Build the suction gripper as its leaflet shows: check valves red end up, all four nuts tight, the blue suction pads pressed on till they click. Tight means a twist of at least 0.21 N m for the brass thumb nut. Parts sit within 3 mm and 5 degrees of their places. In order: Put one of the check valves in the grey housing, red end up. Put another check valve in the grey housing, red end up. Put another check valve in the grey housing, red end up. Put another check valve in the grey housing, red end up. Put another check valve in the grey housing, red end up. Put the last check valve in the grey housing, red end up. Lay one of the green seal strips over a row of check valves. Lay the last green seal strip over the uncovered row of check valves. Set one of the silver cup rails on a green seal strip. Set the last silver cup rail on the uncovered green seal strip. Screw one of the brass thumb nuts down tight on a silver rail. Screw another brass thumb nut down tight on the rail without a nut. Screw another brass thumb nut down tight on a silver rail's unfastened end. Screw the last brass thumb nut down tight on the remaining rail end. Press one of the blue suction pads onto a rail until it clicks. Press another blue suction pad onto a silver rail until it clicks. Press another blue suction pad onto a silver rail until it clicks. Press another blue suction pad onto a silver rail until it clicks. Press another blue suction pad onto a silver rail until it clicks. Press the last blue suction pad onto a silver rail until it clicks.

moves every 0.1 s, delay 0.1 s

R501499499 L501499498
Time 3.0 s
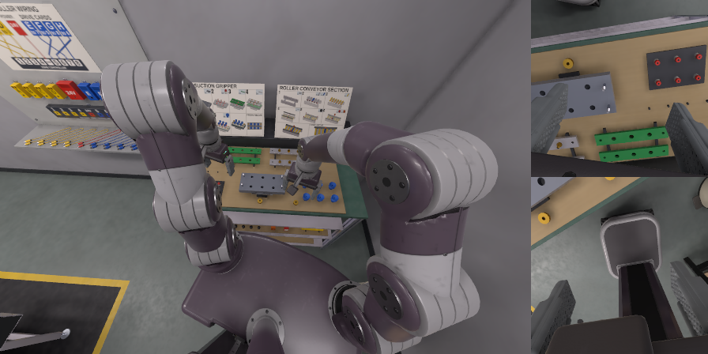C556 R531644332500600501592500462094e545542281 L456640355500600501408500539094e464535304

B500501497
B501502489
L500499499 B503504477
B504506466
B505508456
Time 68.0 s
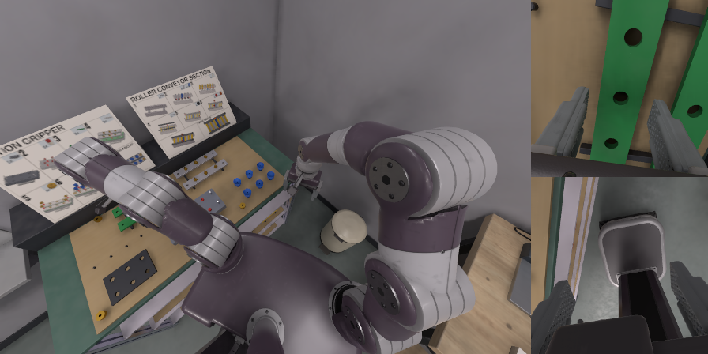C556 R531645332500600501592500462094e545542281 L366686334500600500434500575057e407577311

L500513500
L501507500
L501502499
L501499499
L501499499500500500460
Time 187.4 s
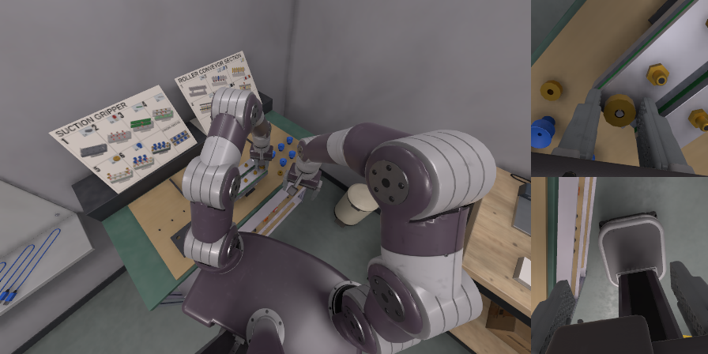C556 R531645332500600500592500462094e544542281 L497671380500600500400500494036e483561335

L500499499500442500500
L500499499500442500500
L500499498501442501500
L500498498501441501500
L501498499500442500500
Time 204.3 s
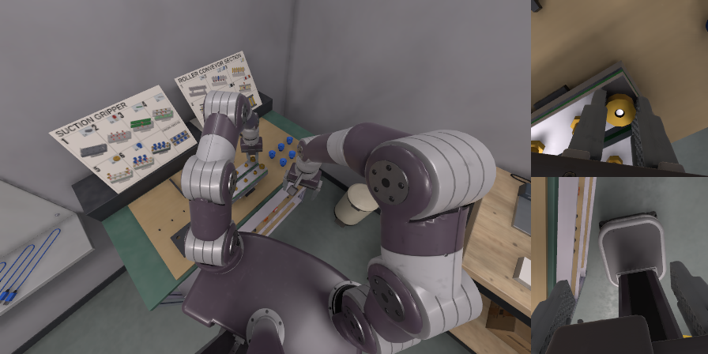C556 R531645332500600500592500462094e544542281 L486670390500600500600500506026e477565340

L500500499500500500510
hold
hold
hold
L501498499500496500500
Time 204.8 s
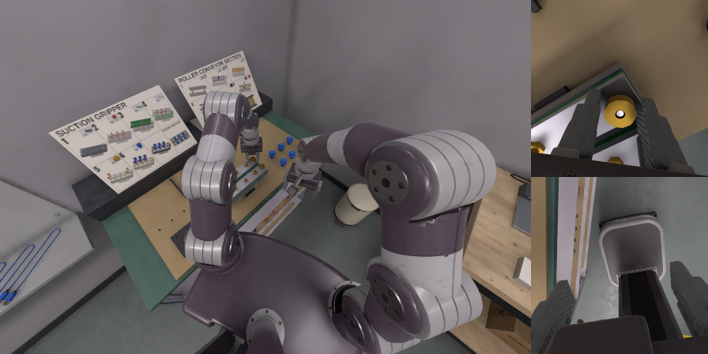C556 R531645332500600500592500462094e545542281 L486670390500600500600500506036e477565340

L501498499500475500500
L501498499500453500500
L501499499500444501500
L500499499500442501500
L500499499500442500500
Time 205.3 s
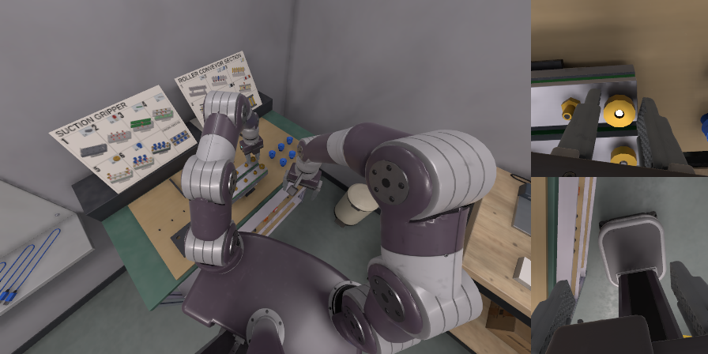C556 R531645332500600500592500462094e545542281 L486670390500600500572500569036e477565340

L501498499500442500500
L501498499500442501500
L500499499500442501500
L500499499500442501500
L500499499500442500500
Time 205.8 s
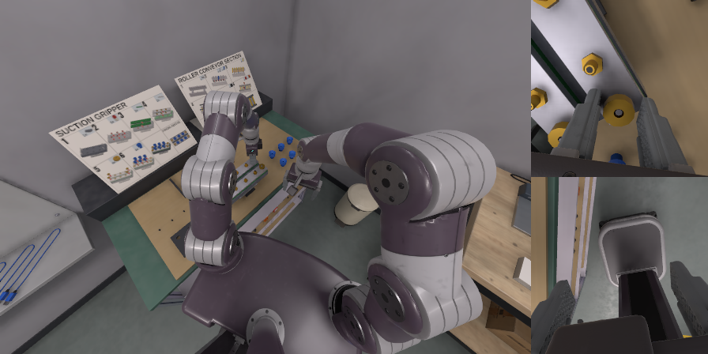C556 R531645332500600500592500462094e544542281 L486670391500600500470500595036e477565340

L501499499500442500500
L500499498500442500500
L500499498500442501500
L500499499499441501500
L501499499500442500500
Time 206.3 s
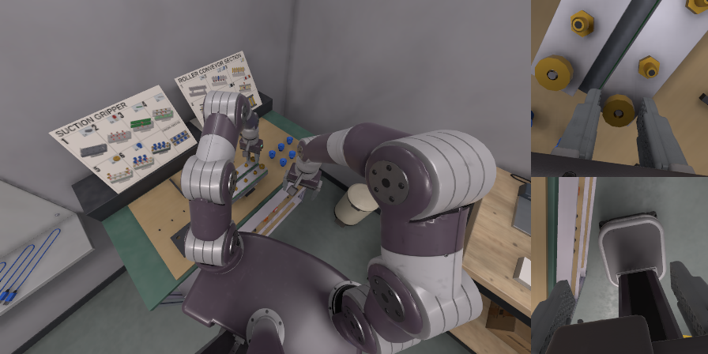C556 R531645332500600500592500462094e545542281 L486670390500600500401500516036e477566340

L501499499500442500500
L500498498500442500500
L500498498500442501500
L501499498500442501500
L501499499500442500500
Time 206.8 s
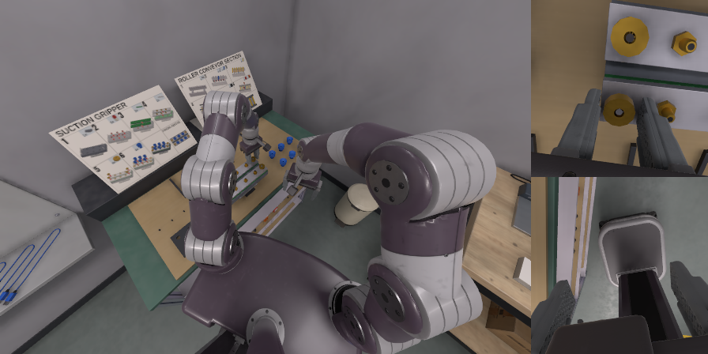C556 R531645332500600500592500462094e545542281 L486670390500600500442499418036e477565340

L500499499500442500500
L500499499500444501500
L501499499500455501500
L501499499501468500464
L501499499501483500500
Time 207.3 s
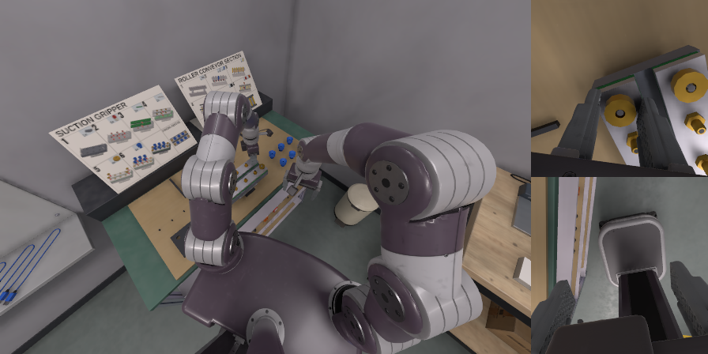C556 R531645332500600500592500462094e544542281 L486670390500600499535499406036e477565340

hold
hold
L500499499500504500500
Re500501501 L500499499500524500500e501497503
L500499499500545500500
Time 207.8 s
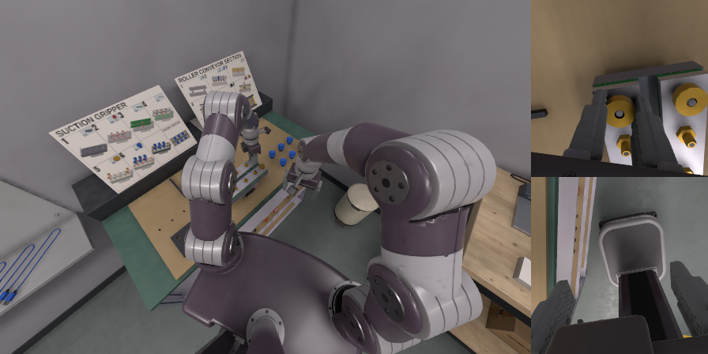C556 R531645332500600500592500462094e544543281 L486670390500600500537500407025e477565341

L500499499500554500500
L500499499500555499500
L500499499500556499500
L500499499500556499500
L500499499500555499500
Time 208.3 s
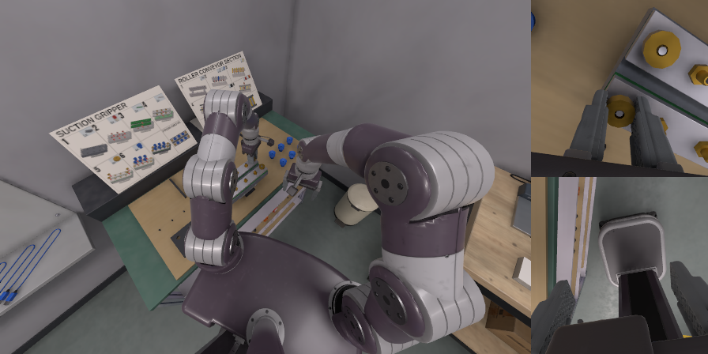C556 R531645332500600500592500462094e544543281 L486671390500600500440500420025e477565341

L500499499500555499500
L500499499500556499500
L500499499501556499500
L500499499501556499500
L500499499500555499500
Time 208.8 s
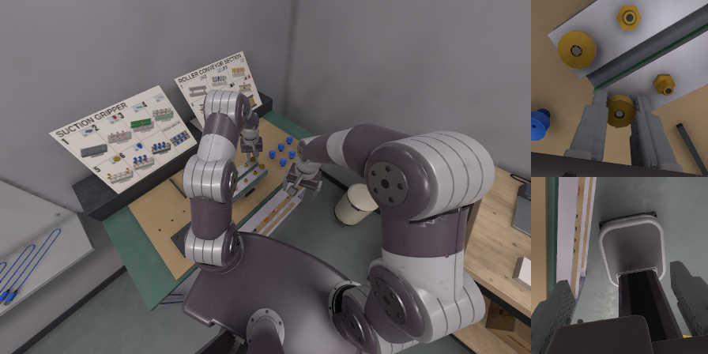C556 R531645332500600500592500462094e544543281 L485671390500600500401500514025e477565341

L500499499500555499500
L500499499500556499500
L500499499500556499500
L500499499500555499500
L500499499500555499500
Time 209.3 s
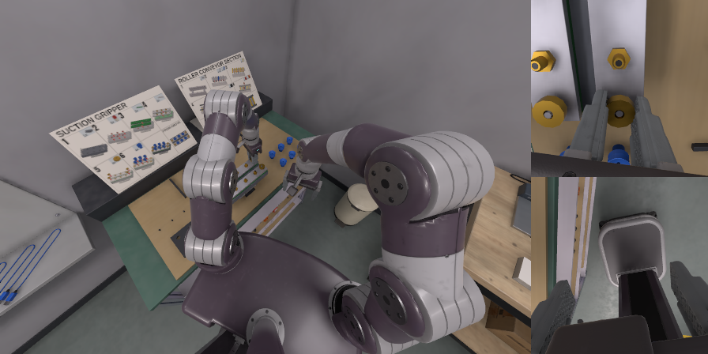C556 R531645332500600500592500462094e544543281 L485671390500600500464500593025e477565341

L500499499500556499500
L500499499500556499500
L500499499500556499500
L500499499500556499500
L500499499500555499500
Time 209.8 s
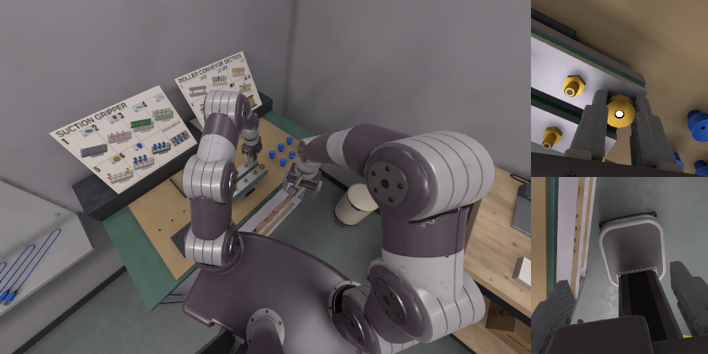C556 R531645332500600500592500462094e544543281 L485671390500600500564500577025e477565341

L500499499500555499500
L500499499500552499500
L500499499500532499500
L500499499500511500500
hold
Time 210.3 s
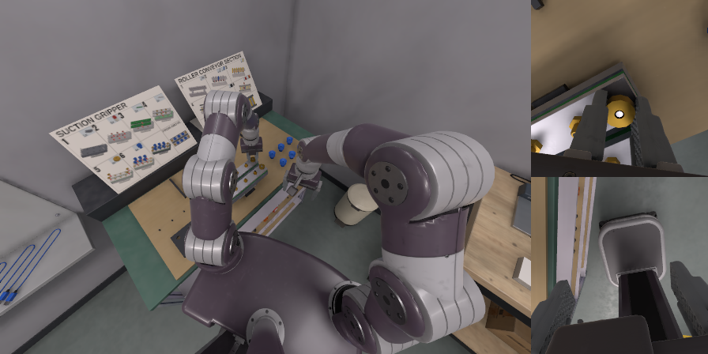C556 R531645332500600500592500462094e544543281 L485671390500600500600500506025e477565341

hold
L500499499500500500511
hold
hold
hold
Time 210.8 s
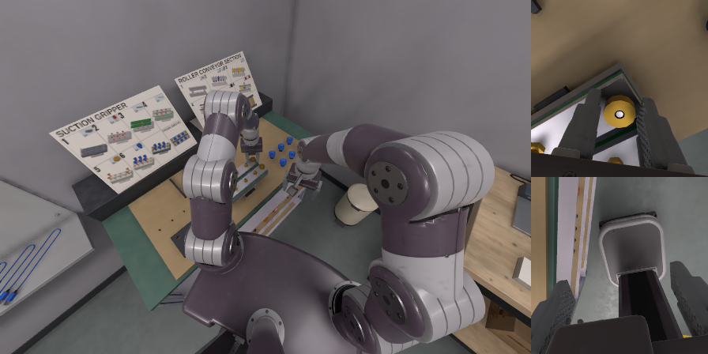C556 R531645332500600500592500462094e544543281 L485671390500600500600500506036e477565341

L501499498500496500500
L501498498500475500500
L501498499500453500500
L500499499500444500500
L500499499500442501500
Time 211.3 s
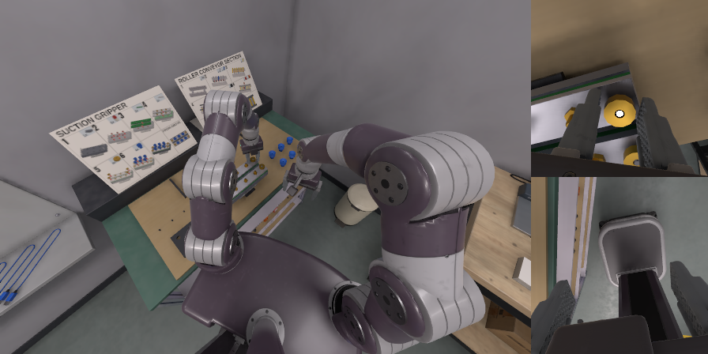C556 R531645332500600500592500462094e544543281 L486671390500600500586500551036e477565341

L501499499500441501500
L501499499500442501500
L500499499500442501500
L500499499500442501500
L501499498500442500500
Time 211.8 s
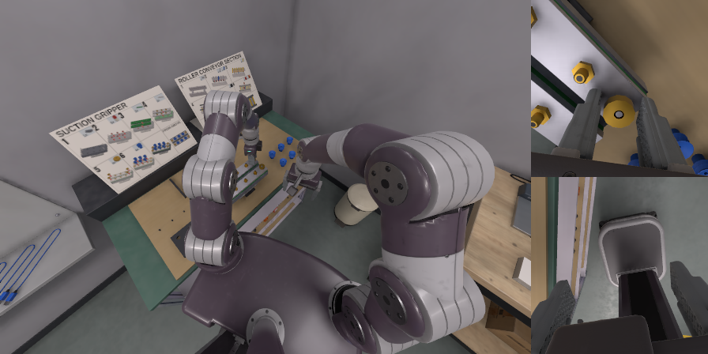C556 R531645332500600500592500462094e544543281 L485671390500600500492500600036e477565341

L501499498500442500500
L500498499500442501500
L500498499500442501500
L501499499500442500500
L501499499500442500500
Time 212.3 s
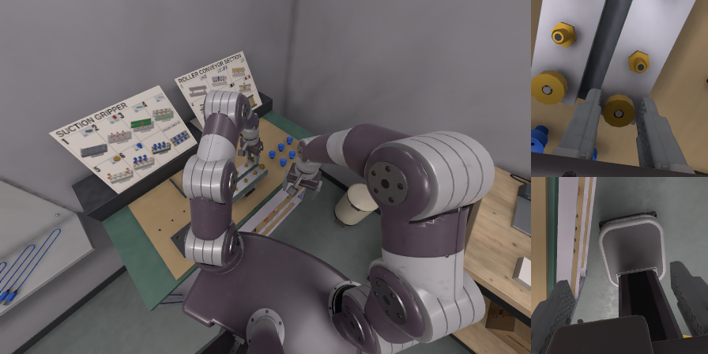C556 R531645332500600500592500462094e544543281 L486671390500600500407500537036e477565340

L500499499500442500500
L500499498500442500500
L501499498500441501500
L501499499500441501500
L501499499500442500500
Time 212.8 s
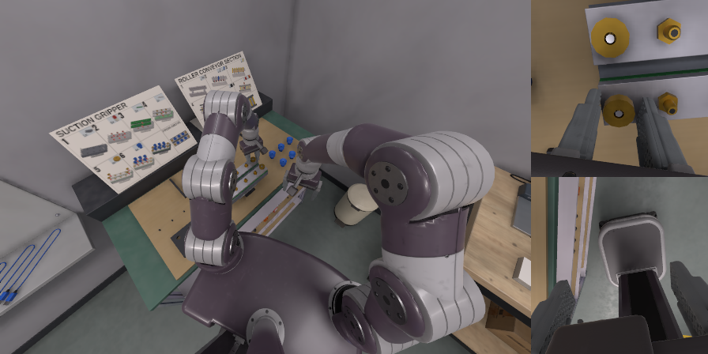C556 R531645332500600500592500462094e545543281 L486671390500600500426500433036e477565341

L500499499500444500500
L500499499500452500500
L500499499500464501464
L500498498500480501500
L501498498
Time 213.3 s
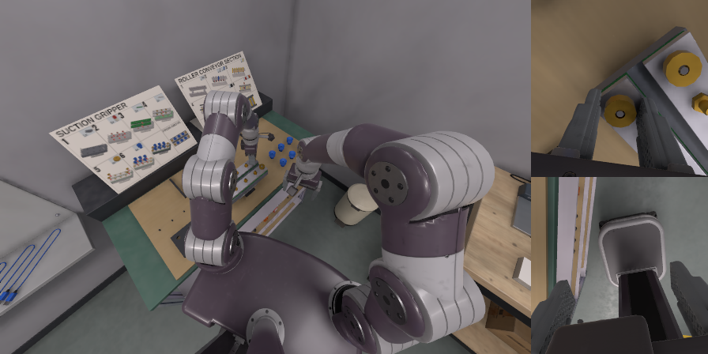C556 R531645332500600500592500462094e545543281 L485671390500600499504499400036e477566341

hold
hold
hold
L500499499500504500500
L500499499500523499500
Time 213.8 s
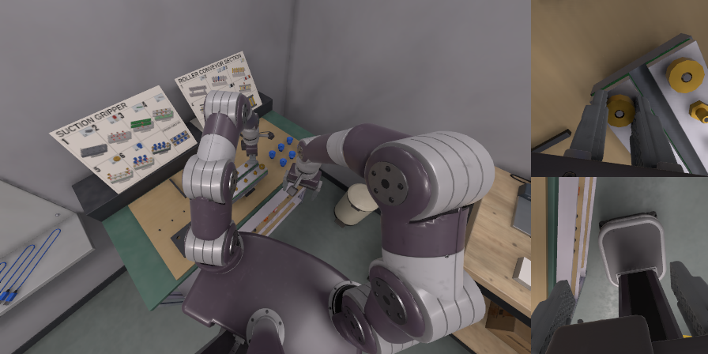C556 R531645332500600500592500462094e544543280 L486671390500600500505500400025e477565340

L500499499500545499500
L500499499500555499500
L500499499500556499500
L500499499500555499500
L500499499500556499500
